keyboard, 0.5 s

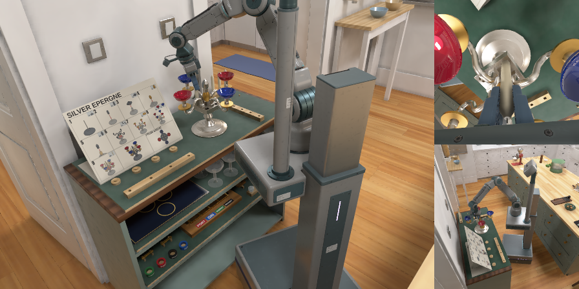R -134 607 1380, 20 98 5, -25 0 97, 16. Base. Camera 839, -4 55 83, 100 7 0

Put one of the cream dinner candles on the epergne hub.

> f13 x16
